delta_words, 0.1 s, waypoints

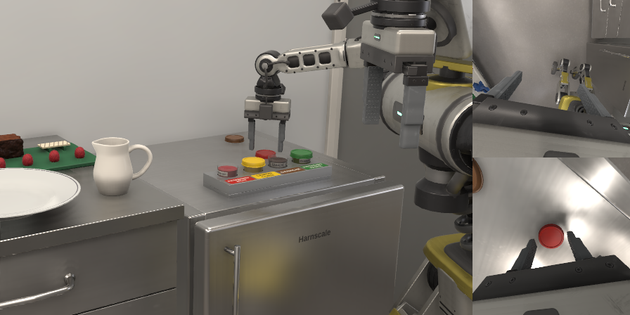R 91 489 1842, 0 100 0, 99 0 -16, 61. L 192 207 892, 0 100 0, -19 0 98, 110. Base. Camera 516, 1 27 96, 100 -3 0

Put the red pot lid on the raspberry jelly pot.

R down 12 tipaway 0 L right 0 B500500500
